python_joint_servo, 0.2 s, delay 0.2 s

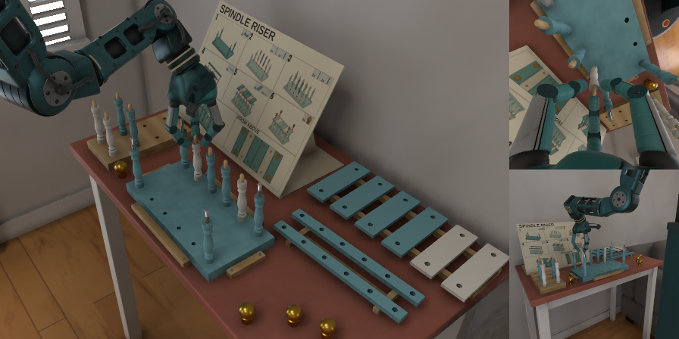R joints -30 13 83 -40 -91 -100, 450 128 128, 0 -1 -100, -60 80 0, 24, tips 0 -21 152, 18 10 152, -17 10 153. Torso joints 812. Base. Camera 114 -722 763, 38 69 -62, 88 -48 1
arm.servo_j([-0.515, 0.236, 1.456, -0.697, -1.589, -1.747])
arm.gripper.move(0.024)
arm.move_thumb(0.000, -0.021, 0.152)
arm.move_index(0.018, 0.010, 0.152)
arm.move_middle(-0.017, 0.010, 0.153)
torso.move(0.812)
base.move(0.000, 0.000, 0.000)

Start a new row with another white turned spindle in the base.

arm.servo_j([-0.564, 0.217, 1.686, -0.695, -1.701, -1.940])
arm.gripper.move(0.038)
arm.move_thumb(0.000, -0.027, 0.153)
arm.move_index(0.023, 0.014, 0.152)
arm.move_middle(-0.023, 0.014, 0.153)
